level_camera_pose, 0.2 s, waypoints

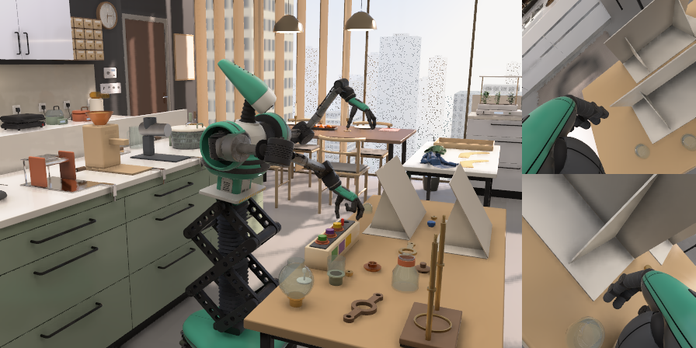R 356 615 1996, -1 100 -1, 99 1 -15, 64, tips 15 7 124, 24 86 125, 6 86 125, -10 40 66, -22 39 59. L 471 295 2398, 0 100 0, -90 0 44, 96, tips 15 12 123, 21 -106 124, 4 -106 125, -13 -107 122, -28 -104 102. Base. Camera 1470, 0 21 98, 100 0 0
R589654749499600499599501485064t500500500i500500500m500500500r500500500l500500500 L618574850500600500410500544096t500500500i500500500m500500500r500500500l500500500 B500500500

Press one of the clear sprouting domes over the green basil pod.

R588658749499600499599501485064 L618574849
